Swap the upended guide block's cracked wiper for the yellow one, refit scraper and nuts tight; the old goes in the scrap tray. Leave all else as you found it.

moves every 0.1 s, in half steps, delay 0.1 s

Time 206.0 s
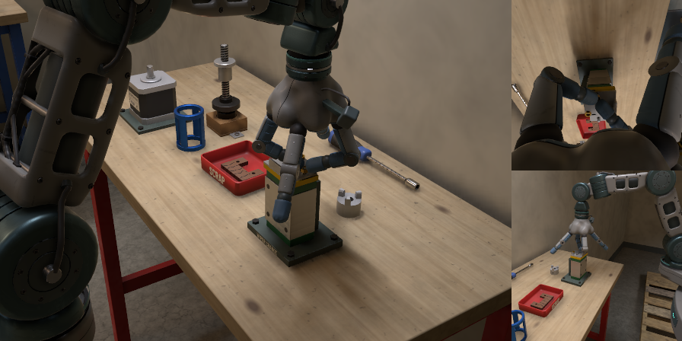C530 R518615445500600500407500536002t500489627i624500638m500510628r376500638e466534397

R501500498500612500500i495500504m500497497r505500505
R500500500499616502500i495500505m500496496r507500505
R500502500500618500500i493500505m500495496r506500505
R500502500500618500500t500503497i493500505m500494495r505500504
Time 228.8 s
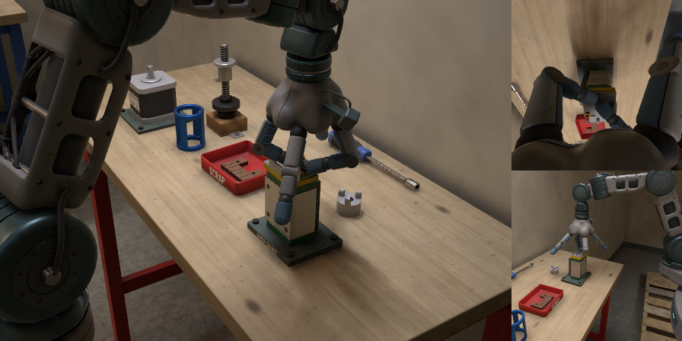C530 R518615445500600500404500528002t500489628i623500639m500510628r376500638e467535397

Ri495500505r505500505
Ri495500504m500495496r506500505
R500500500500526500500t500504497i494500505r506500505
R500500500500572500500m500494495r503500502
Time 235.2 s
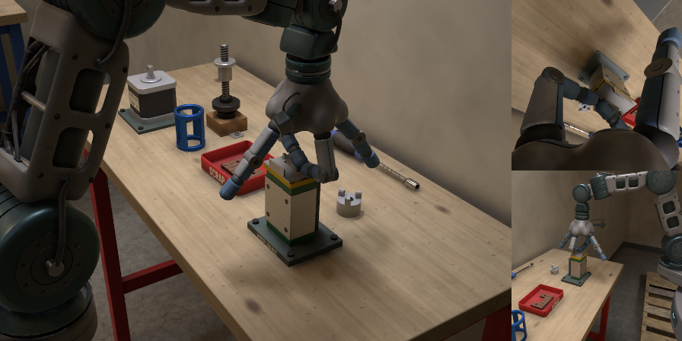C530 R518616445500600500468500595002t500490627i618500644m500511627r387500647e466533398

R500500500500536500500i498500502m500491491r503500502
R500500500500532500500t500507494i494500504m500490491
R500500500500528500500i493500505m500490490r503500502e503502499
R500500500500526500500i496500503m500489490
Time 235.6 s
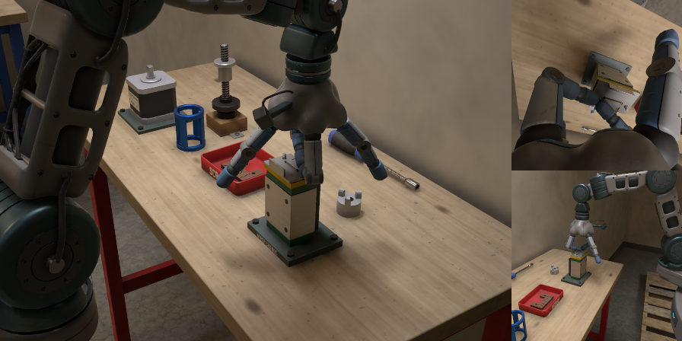C530 R518616445500600500494500600002t500490628i614500647m500511627r390500649e466533398

R500500500500524500500t500507493i496500503m500489489r502500502
R500500500500524500500
R500500500500524500500t500508492i498500501m500488488r502500501
R500500500500522500500r500500499
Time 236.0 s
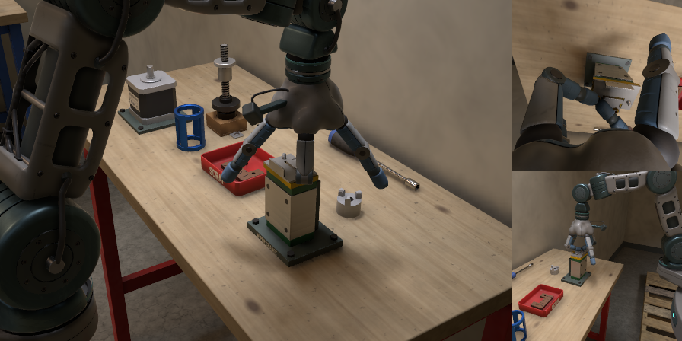C530 R518616445500600500513500599002t500490628i609500650m500511627r392500651e465533399

R500500500500522500500m500487487r499500499
R500500500500520500500t500509491i497500501m500487486r502500501
R500500500500514500500i496500502m500486486r504500502
R500500500500510500500i495500503m500486485r505500503
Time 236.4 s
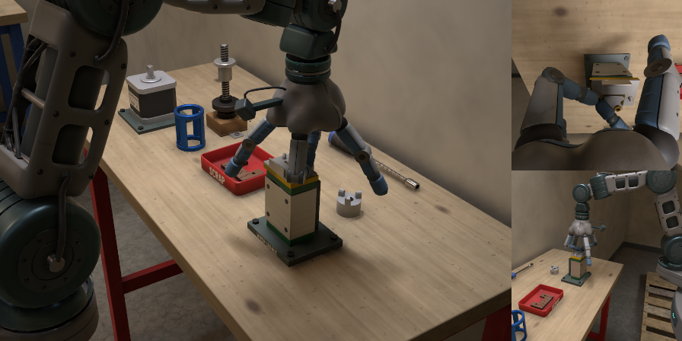C530 R518616445500600500526500597002t500490628i608500650m500511627r392500650e465533399

R500500500500508500500
R500500500500508500500t500510490i497500502m500485484r503500502
R500500500500508500500
R500500500500508500500i497500501m500484483r503500501
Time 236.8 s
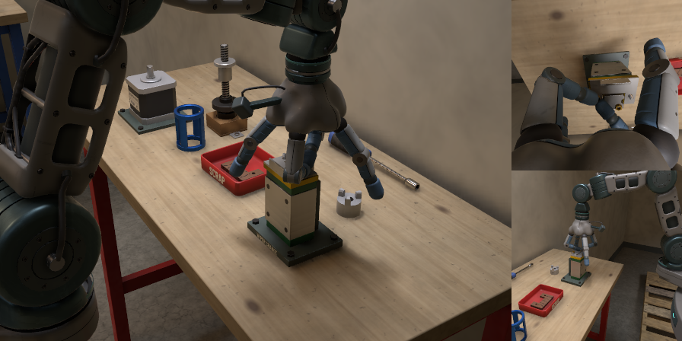C530 R518616445500600500533500594002t500490628i603500653m500511627r397500653e465533399

R500500500500510500500
R500500500500498500500t500511489i497500501m500483482r502500501
hold
R500500500500498500500t500511488i498500501m500483481r502500501
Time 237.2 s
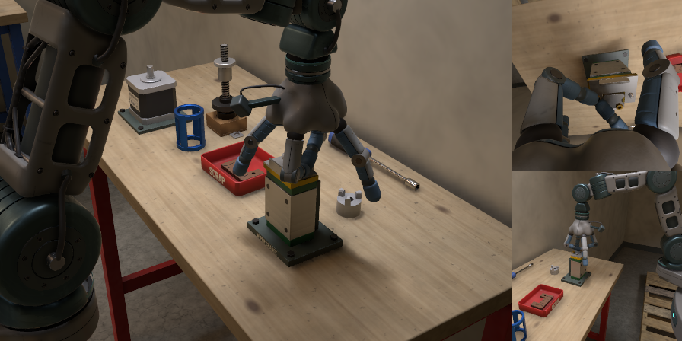C530 R518616445500600500535500594002t500490628i600500654m500511627r400500654e465533399

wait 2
Rt500509491i499500501m500486485
Rt500504497i500500501m500494495
Rt500499500i501500500m500501500r499500500
R499496502500502500500t500497500m500503500
R500484508500506500500t500495500i500500499m500505500
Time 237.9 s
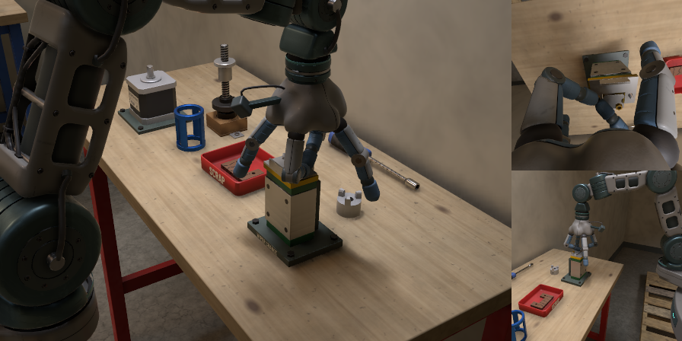C530 R518615445500600500534500594002t500490628i599500655m500511627r401500655e465533399

R498474518500514500500i505500497r495500497
R498482539500528500500t500497500i513500492r486500492
R498498552500536500500i518500489m500501500r485500491
R498514539499526502500i517500488r484500489
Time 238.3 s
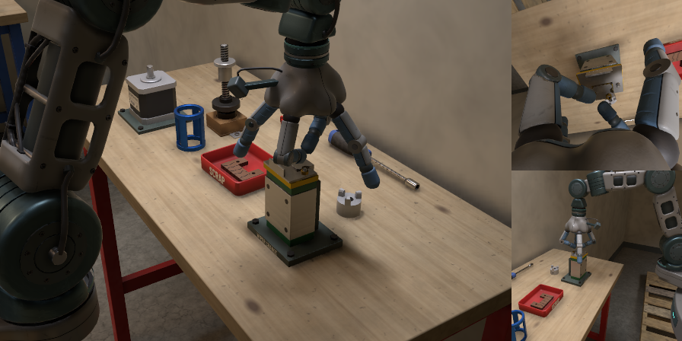C530 R518612453500600500551500586012t500485628i609500649m500515628r391500650e465534404

R499520516500512500500t500505500i515500489m500495500r485500488
R499514502r489500491
Rt500505500m500495500
Rt500505500m500495500
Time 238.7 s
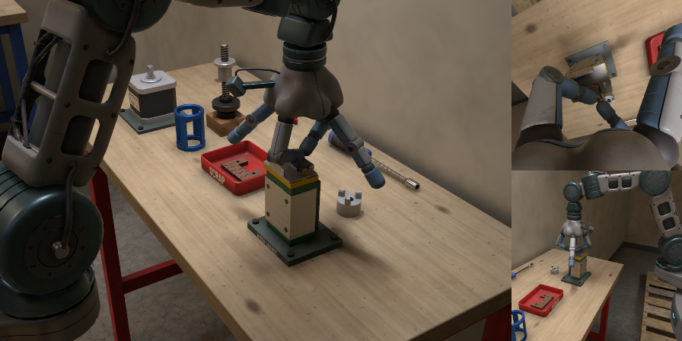C530 R518615455500600500556500583003t500489628i624500639m500511628r376500639e466534406

Rt500501500m500499500
Rt500501499i499500501m500498498r501500501
Rt500501497i496500504m500497496r504500504
Ri494500506r507500506
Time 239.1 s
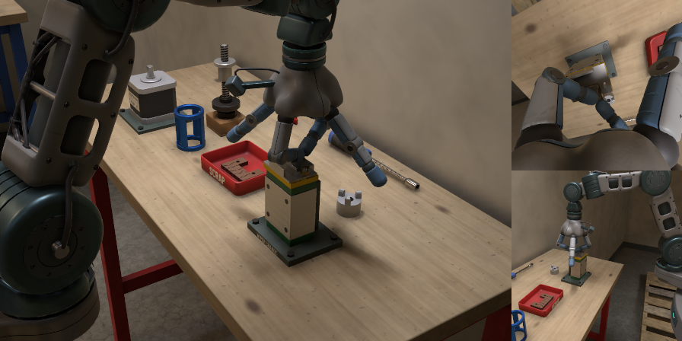C530 R518615455500600500556500583002t500490628i623500639m500511628r377500639e466534406

Rt500503498i493500506m500496497r507500506
Ri493500505r507500506
R500496500t500503498i493500505r507500505
R499492502500504500500i493500505m500495496r507500505
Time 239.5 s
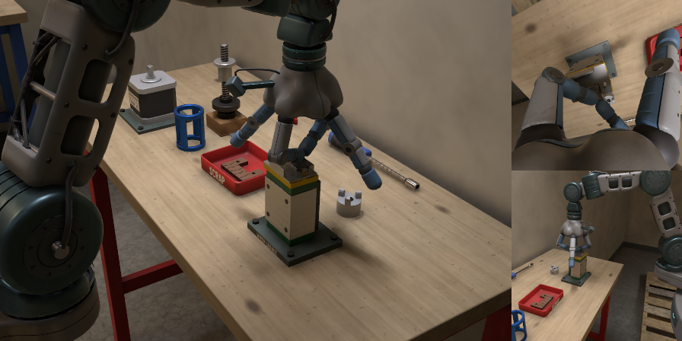C530 R518615455500600500556500583002t500490628i616500645m500511628r384500645e466534406

R492488504500520500500i493500505r506500504
R484488503500540500500i493500505r507500505
R475494505500560500500i493500505r507500505
R470500507500570500500
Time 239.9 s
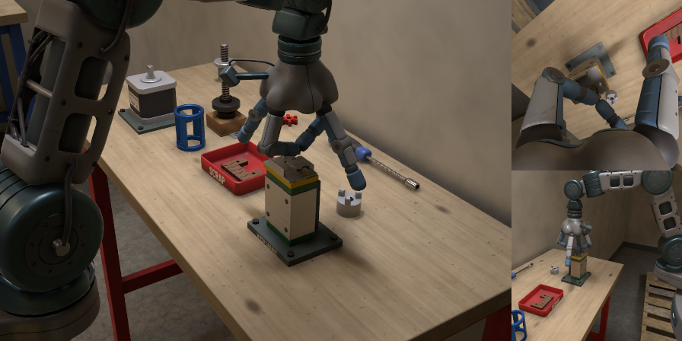C530 R514612455500600500577500564002t500490628i607500652m500511628r393500651e463533406

R477504505500552500500i498500501r500500499
R489508503500526500500i503500498r496500497
R498510499r497500498
R500508500499502502500i501500499r504500502
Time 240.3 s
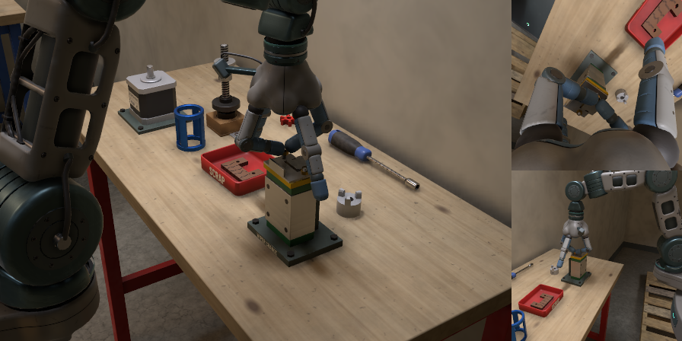C530 R511614456500600500590500543002t500490628i607500652m500511628r392500651e461532407

R500504500
hold
Ri497500502r504500502
Ri496500502r504500502
R500502500500508500500t500504497i497500501
